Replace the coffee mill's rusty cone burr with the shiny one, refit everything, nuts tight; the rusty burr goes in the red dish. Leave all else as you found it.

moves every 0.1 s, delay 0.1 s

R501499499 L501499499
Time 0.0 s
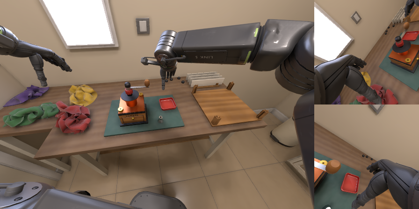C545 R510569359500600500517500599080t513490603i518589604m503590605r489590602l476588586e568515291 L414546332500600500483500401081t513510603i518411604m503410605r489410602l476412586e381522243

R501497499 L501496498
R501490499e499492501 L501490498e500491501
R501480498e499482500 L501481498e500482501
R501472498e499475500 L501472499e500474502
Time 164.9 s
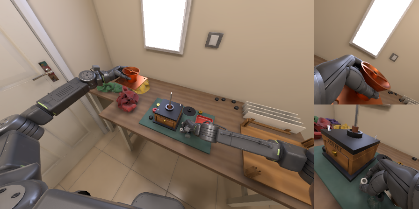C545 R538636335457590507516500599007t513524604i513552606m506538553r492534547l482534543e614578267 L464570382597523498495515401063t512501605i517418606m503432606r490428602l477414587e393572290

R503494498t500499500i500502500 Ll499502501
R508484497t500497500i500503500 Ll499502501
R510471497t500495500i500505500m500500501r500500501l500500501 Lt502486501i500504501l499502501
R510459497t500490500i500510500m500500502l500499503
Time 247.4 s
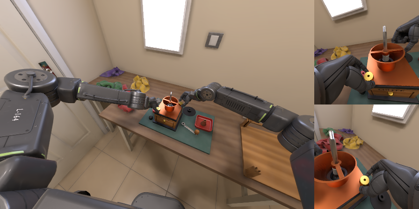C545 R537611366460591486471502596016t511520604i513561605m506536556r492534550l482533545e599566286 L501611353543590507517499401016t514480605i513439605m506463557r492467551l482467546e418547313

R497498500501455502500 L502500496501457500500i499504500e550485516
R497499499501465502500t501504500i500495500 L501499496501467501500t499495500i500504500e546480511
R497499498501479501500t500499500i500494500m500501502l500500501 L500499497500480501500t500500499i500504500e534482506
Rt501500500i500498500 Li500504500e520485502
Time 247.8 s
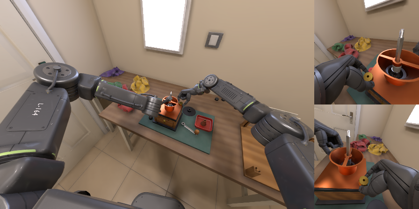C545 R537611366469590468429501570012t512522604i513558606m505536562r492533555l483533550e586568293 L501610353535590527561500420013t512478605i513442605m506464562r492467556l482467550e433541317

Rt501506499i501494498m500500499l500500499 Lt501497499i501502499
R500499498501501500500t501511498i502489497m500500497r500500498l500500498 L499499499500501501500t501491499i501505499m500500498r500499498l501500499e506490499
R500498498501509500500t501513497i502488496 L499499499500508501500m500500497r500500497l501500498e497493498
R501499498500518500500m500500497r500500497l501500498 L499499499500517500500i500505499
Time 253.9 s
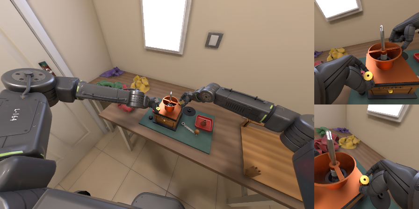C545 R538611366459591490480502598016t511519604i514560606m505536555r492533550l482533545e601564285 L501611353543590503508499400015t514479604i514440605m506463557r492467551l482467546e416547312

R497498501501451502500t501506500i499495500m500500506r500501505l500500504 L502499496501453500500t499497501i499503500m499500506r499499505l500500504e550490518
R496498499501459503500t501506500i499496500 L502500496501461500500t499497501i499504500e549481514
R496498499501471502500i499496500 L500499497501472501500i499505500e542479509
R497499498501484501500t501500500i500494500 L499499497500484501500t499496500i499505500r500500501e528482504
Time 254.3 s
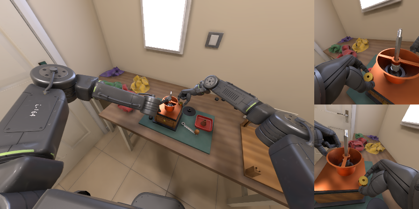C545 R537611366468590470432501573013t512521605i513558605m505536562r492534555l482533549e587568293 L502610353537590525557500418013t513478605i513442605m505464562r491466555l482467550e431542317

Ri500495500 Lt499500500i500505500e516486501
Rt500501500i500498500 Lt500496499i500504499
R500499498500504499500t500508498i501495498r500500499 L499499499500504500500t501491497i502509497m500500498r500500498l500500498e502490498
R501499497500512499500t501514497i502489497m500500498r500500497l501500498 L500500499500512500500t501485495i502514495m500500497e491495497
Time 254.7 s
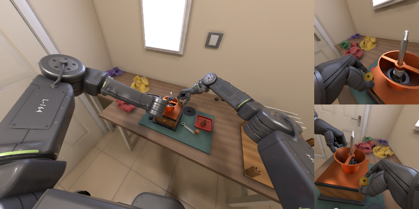C545 R537611366470590467425500567013t512520605i513556606m505536562r492534556l482533550e585568294 L501610353533590528565500424011t513478605i513444606m505464563r492466556l482467550e435538317

R502499497500524499500t501517495i502485495m500500497 L499499500500523500500t501485495i502514495r500500497l501500498
R502499497500538499500t502516496 L499499501500536500500t501485496m500500497l501500498e457510490
R502499496500548499500t502513496i501487496m500500497r500500498l500500498 L499499502500546500500i502514496r500500498
R501499495501552500500t503511497i502489497r500500498 L499499502500551500500t501486496m500500497r500500498l500500498
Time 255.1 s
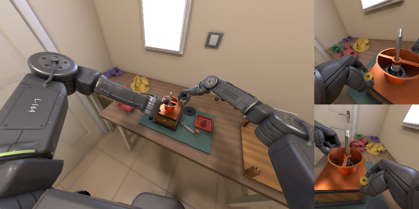C545 R537611366464591477450502587010t512523604i513555605m505536559r492534553l482533548e598566287 L501610353540590517539500408009t513476604i513445605m505463559r492466553l482467548e424538314

R500500494501552502500t503513496i502488496m500500497r500500498l500500498e521486486 L499499502500552500500r500500498l500500498e464503485
R499500494501551502500t502515496i502487496r500500498l500501498e509498493 L500500502500552500500e475503489
R498499495501549502500m500500497r500500498e499507499 L500500501500549500500m500500498r500500498l500499498e491494494
R498498497501541501500t502513497r500500498l500501498e493508505 L500499502501540499500e503487499
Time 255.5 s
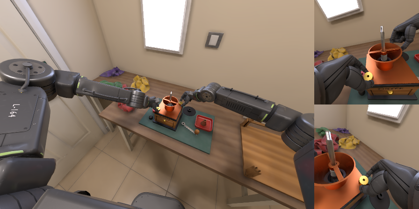C545 R537611365458591502508501600009t512524604i513556605m506536556r492534550l482534545e603563283 L501611353541591490479499402009t513476604i512444605m505463556r492466550l482467546e414539310

R499498498502529501500t502509498i501490498 L501498502501527498500t501491498i502511497l500500499
R500499500501510500500t502503499i501497499m500500501r500500501l500499500 L501498501501508498500t500498499i501504499m500500501r500500501l500501501
R500500500500492500500t501500500i500501500l500500501 L500500498500491499500t500501500i500499500e497507500
R500500501499471500500t501499500i500502500l500500501 L500501496500472500500i500498500
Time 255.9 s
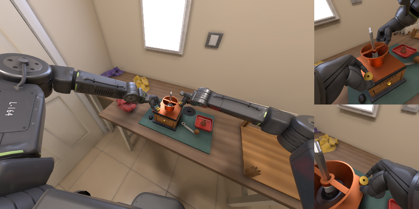C545 R537611365459590516536500593011t511522604i513556605m506536555r492534549l482534544e602564284 L501611354538590480453500412011t513478604i513444605m505463556r492466550l482467545e416535310

R500500502499457500500t501499500i500502500m500500501 L499500497500457500500t500501500i500498500
R500499503500450500500t500498500i500502500 L499497499502449499500t500502500i500499500e504530507
R500497505501449500500t500495500i500503500m500500502r500500501l500500501 L499496498502447499500t500505500i500496500m500500502r500500501l500500501
R500497505501448501500t501495500m500500504r500500503l500500502 L501497497502448499500t500505500m500500504r500500502l500500502e534507517
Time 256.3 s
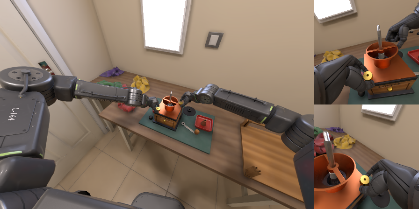C545 R537611365458591493488502599014t511521604i512559605m506536556r492534550l482534545e602563285 L501611353543590499499499400014t513479604i513441605m505463556r492466550l482467546e415546311

R499498503501448502500t501502500i500498500m500500506r499500505l501499505 L501499496501449500500t500499500i500502500m500500506r500500505l501500504e546499519
R497498500501454503500t501505500i500494500 L501500496501455500500t500495500i500505500e552489517
R496498499501463502500l500499503 L501499496501464501500e548479512
R497498498501476501500t500504500i500494500r500500501 L500499497500477501500t500496500i500506500l500500501e538480507
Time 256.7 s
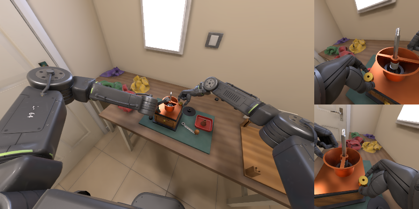C545 R537611366467590472436501577013t512521604i512558606m506536562r491534555l482533550e589568292 L501611353538590523553499415014t513479604i513441605m505464562r492467555l482467549e429543316

Rt500499500 Lt500501500i500505500e523484503
Rt500504499i501494498 Lt500499500i500503500e512486500
R499500498500500499500t501510497i502489496m500500498r500500498l501500498 L499499498500500501500t501493498i501506498m500500499r500500499l500500499
R500499497500507500500t502515496i503485495m500500497 L499499498500507500500t501487497i501510497m500500497r500500497l500500498e498491497
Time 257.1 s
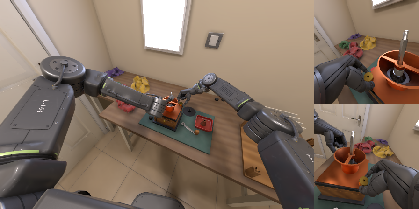C545 R537611366471590467425500566011t512522604i512555605m506536562r491534556l482533550e585568294 L501611353534590528565500424013t512479605i513444606m505464562r492466555l482467550e435538317

R501499497500516500500r500500497 L500499499500515500500t502485496i502512496e485500497
R502499497500530499500i502486496m500500497l501500498 L499499500500529500500t501486496i502514495m500500497l501500498
R502499496500543499500m500500497r500500498 L498499501500541500500t501486496m500500497r500500498l501499498e452511488
R501499495501550500500r500500498l500500498 L498499502500548500500r500500498
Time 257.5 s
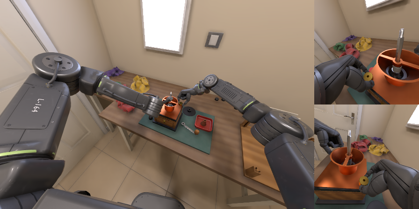C545 R537611366466590474442501582010t513523604i514555605m506536558r492534553l483533547e595567288 L502611353538590520547500411010t513477604i513445605m505463559r492467553l482467548e427538315

R501499494501551501500m500500497r500500498l500500498 L498498502501550500500m500500497r500500498l500500498
R500499494501550501500e516488489 L499499502500550500500r500500498l500500498e469502486
R499499494501550501500m500500497r500500498l500501498 L500499502500551500500e479500490
R499499496501547501500 L500499501500547499500m500500498r500500498l500500498e496490496
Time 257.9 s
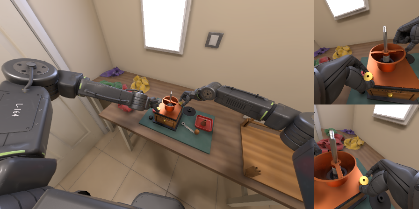C545 R537611365458591498498501600009t513524604i513555605m506536555r492533551l482533545e603561284 L502611353542591495490499401010t514477604i513444605m505463556r492467550l482466545e415539310

R499498497502539501500 L500498502501537498500e506486500
R500498498501527501500m500501499r500501498l500501499 L501497502502524498500
Lt499488497i502515496m500499498r500499499l500499499
R500499499500506500500 L501498501501505499500
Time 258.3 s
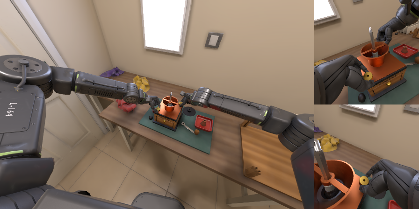C545 R537611365460590517539500592010t512523604i513555605m506537553r492534548l482534544e601563285 L501611353537590478450500413010t514477604i513444605m505463554r492467548l482466544e416536310

hold
Lt499485495i502512496r499499499l500499500
hold
hold
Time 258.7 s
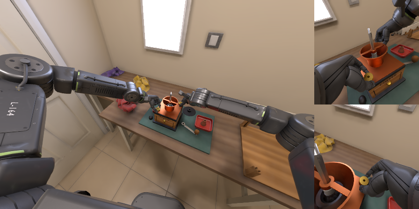C545 R537611365461590518542500591010t512523604i513555605m506537553r492534548l482535543e601563285 L502611354537590478448500415012t514478605i513446605m505462552r492465547l482465543e416536310

R500499500500493500500t503511497i502489496r500501500 L500499498500493500500t499488497i501509498r500499500e503495500
R500499501500484500500t501504499i500496499 L499500496499485501500t499495499i500504499
R500500501500469500500t500499500i500501500r500499500 L499500495499470501500t500501500i500499500r500501500
R500500502500457500500t499499500i500501500r500499500 L499500496500458500500r500501500
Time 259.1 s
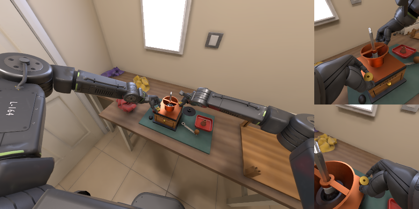C545 R537611365459590513532500595011t513522604i513555605m506537553r492535548l482535543e602563284 L501611353539590481457499410012t513478604i513444605m505462552r492464547l482465543e415537310

R500499503500450500500t499498500i500502500 L498498498502449499500t501504500i501500499
R500497504501448501500t499498500i500502500 L498497498502447499500t500504500i500500499
R499497504501448501500t499495500i500505500m500500501r500500501l500500501 L500497497502447499500t500505500i500497500m500500501r500500501l500501501e531510516
R498497502501448502500t500500501i500499500m500499509r500500507l500498505 L501499495501449499500t499499500i499498501m500501509r500501507l501502507e547500519
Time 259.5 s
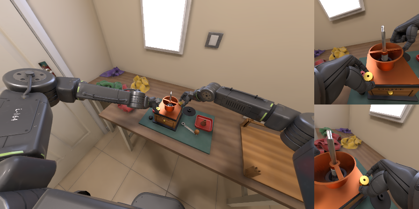C545 R538611366459591488475502597015t512520604i513559605m506537553r492534548l482535543e600564286 L501611353543590505513499401016t514481604i513442604m505462552r492466547l482465543e417546312

R497498500501453502500t501505500i500495500m500499510r500500507l501498507 L502500495501455500500t499495500i499502501m500501510r500501508e550487517
R497498499501462502500t501506500 L501499496501463501500e549480513
R497499498501475501500i500494500l500500502 L500499497501476501500t500496500i500506500e538478507
Rt500501500i500497500 Li500502499
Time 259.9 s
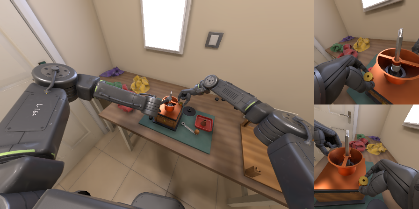C545 R537611366469590469430500572012t513521605i513556606m506536562r492534555l482532550e587567293 L501610353536590526559500419013t513478604i512442606m505464562r492467555l482467550e432541317

Rt500507498i501493498m499500499 Lt500496499i501506498e513487500
Rt501511497i502490497m500500497r500500497l501500498 Lt501492498i502510497m500500498r500500498l500500498
R500499497500506500500t500508498i501492498 L499499498500505500500t501490497i502512497m500500497e500490498
R500499497500514500500i501493498m500500497l501500498 L499499499499514500500r500500497e488498497
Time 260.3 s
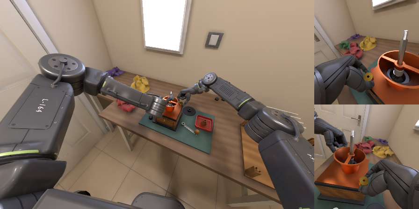C545 R537611366471590467426500567011t513522604i513555605m505536561r492534554l482533549e586567293 L501610353534590529564500423011t513477604i513444605m505463561r492467554l482467549e435537317

R501499497500528499500m500500497r500500498l500500498 L498499500499527500500m500500497l501500498
R502499496500542499500t501508498i501492498r500500498l500500498 L498499501500540500500t500490497i501512497r500500498e454513489
R502499496501550500500m500500497r500500498l500500498 L498499501500548500500t500488497i501513496m500500497r500500498l500500498
R501499494501551501500t502509498i501491498r500500498 L498499502501551500500t500487497i502514496r500500498l500500498
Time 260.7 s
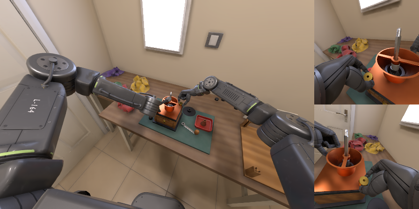C545 R537611366463591479454502589011t512522604i513555605m506536558r492534551l482533546e599564287 L502611353541590515536500407010t514476604i513444605m505463558r492467552l483467547e423539314

R500499494501550502500t502511497i502490497m500500497r500500498l500501498e517488489 L499499502500551500500m500500497r500500498e468502486
R499499494500550502500t502513497i502488496e506500495 L499500501500551500500t500487496r500500498l500500498e477501489
R499499496501548501500i502485495r500501498 L500500501500547499500m500500498r500499498e494491495
R499498498501540501500t503513497i502483495m500501498l500501499 L500498501501538498500e505485499
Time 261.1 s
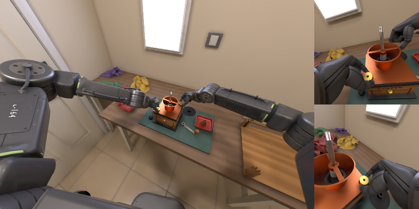C545 R537611365457590504511501599009t512524604i513556605m506536554r492534549l482534544e603562284 L502611353541591488476498403009t514475604i514444605m505463555r492467549l482467545e414539310

R499498499502526500500t501508498i501490497m500501499 L500498502502524498500t500493498i501509497
R500498500501507500500t501502500i501499500m500500501r500499501l500500501 L500498501501505499500t500499500i500502500r500501501
R500499500500487500500t501500499i501502500l500499501 L499500498500487500500t500501500i500499500m500500501l500500501
R500500501499467500500t501500499i500503500 L499500496500468501500t499500500i500498500
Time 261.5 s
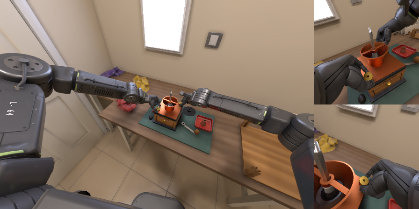C545 R537611365459590516536500593011t511522604i513556606m506537554r492534548l482534544e602563284 L502611353538590480454500411011t514477604i513444605m505463554r492467549l482467544e416536310

R500500502499454500500t501499500i500503500 L499499497501455500500t500502500i500498500
R501499504500449500500t500498500i500502500 L499497499502448499500t500503500i500499500
R500497505501449501500t500495501i500504500m500500502r500500501l500500501 L499496499502447498500t500505500i500497500m500500502r500500501l500500501e522519513
R499497504501449501500m500500505r500500502l500500503 L500498497502448499500t499505500i499497500m500500505r500500503e535506517
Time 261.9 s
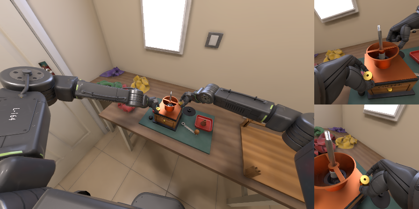C545 R537611366458591492485502599015t512521604i513560606m506537555r492534549l482533545e602562285 L501611353543590500502499400015t514479604i514440606m505463555r492467550l482467545e415546311

R498498502501449502500t501502501i500496500m500500507r499500506l501499505 L501499495501450500500t499498501i499503500m500500507r500499506l501500505e549497519
R497498500501455502500t501506500 L502500495501458500500t499495501i499505500e551487516
R496498499501465502500i500494500 L501499496501467501500t499495500i500506500e547479511
R497498498501479501500t500501500i500494500 L500499497501480501500t499494500i500506500l500500501e534481506
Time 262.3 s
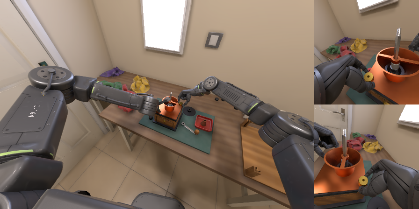C545 R537611366468590471435501576013t512521605i513558606m506537562r491533554l482532549e588567292 L501611353537590524554500416013t513478605i513442606m505463562r492466555l483467550e430543316

Ri500496500 Lt500494500i500502500e520484502
Rt501507498i501494498 Lt501495498i501506498r500500499e511488500
R500500498500501499500t501513497i501490497m500500497r500500498l500500498 L499499499500501500500t502490496i502512496m500500498r500500498l500500498
R500499497500508500500t501509498i501493498 L499499499500508500500t502485495i502517495m500500497r500500497e496492497
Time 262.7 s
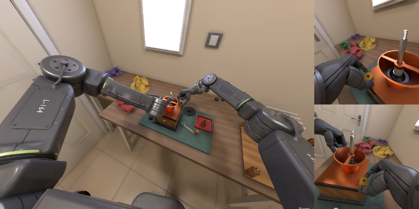C545 R537611366471590467426500567012t512522605i513556606m506537562r491533555l482532550e585567294 L501611353533590529564501424011t512477605i513444606m505463562r492466555l482467550e435538317

R501499497500518500500t501507498r500500497l501500498 L499499500500517500500i502515495e482499496
R502499497501533499500m500500497l501500498 L499499500500531500500m500500497r500500498l501500498e465505492
R502499496501545499500r500500498 L499499501499543500500r500500498e452513488
R501499495501550500500t502508499i501492498m500500497r500500498l500500498 L498499502500549500500m500500497r500500498l501500498
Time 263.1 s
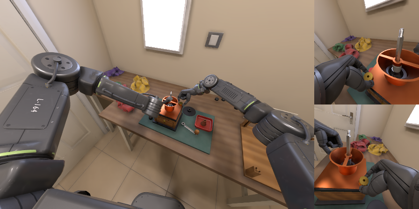C545 R537611366465590476445501583011t512522604i513555605m506537558r491533552l483532547e596565288 L501611353539590519545500410009t513476604i513445605m506463559r492466552l483467547e425539314

R499499494500550501500t502510498i501492498m500500497r500500498e523480486 L498499502500551500500
R498500494500550502500t502511497i501491497r500501498l500501498e513491491 L499499502500550500500m500500497r500500498l500500498e472501487
R498500495501551502500t503512497i502489497m500500498r500501498 L500500501500550500500e486497492
R498499496502546501500t504513497i502486496m500501498 L501499501500544499500e499489497
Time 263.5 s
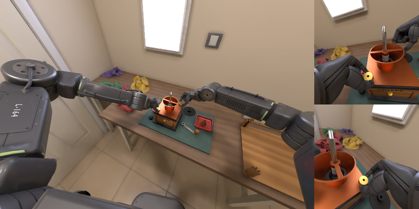C545 R537611365458591499501501600010t511524604i513556605m506537555r492534549l482533545e603560284 L501611353542591493486499401009t513476604i513444605m506463555r492466550l483467545e414539310

R498498498502537501500l500500499 L501498502501535498500t501487496m500500498r500500498l500500499e509486501
R499498499501520501500t502506498i501493498m499500500 L501498502501517498500t500494498i501508498m500500499r500500499
R499499500500501500500t500501500i500501500m500499501r500500501l500500501 L500499500501500499500t500501500i500501500m500500501r500500501l500500501
R499500501499480500500t500499500i500502500l500500501 L500500497500481501500i500498500l500500501
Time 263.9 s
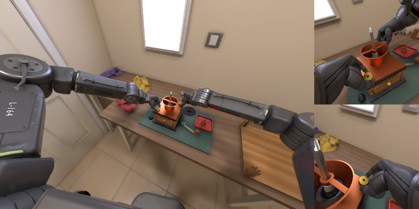C545 R537611365459590517538500593011t510523604i513555605m505537553r492534549l482533544e602562285 L501611354538590479452500412011t513477604i513445605m506463554r492466549l482467544e416535310

R499500502499463499500t501499500i500502500 L499500496500464501500t501500500i500497500r500500501
R500500503500453500500t501498500i500502500 L499499497501453500500t500502500i500498500
R501498504501450500500t500497500i500502500 L499497499503449499500t500504500i500498500
R501497505501450501500t501495500i500504500m500500504r500500502l500500501 L500496498503449499500t500506500i500496500m500500503r500500502l500500501e524515514
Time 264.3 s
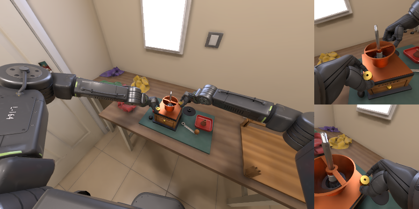C545 R537611365458591497496502600014t511521604i513559606m506537554r492534550l482533545e603561284 L501611353542590495491498400014t513478604i512440605m506463555r492466550l482467545e414545310

R500497504501449501500i500503500m500500505r500500503 L501498496502449499500t500505500m500500505l500500503e539504518
R497498502501450502500t502505501i500494500m499500507r500500506l501499505 L502499496501452500500t500495500i500504500m500500507r499500505l500500505e548491518
R496498499501457503500t501505501i500494500 L501500496500459500500t500494500i500505500e550483515
R496499498501468502500t501505500i500494500 L500499497501469501500i500505500l500500502e544478510
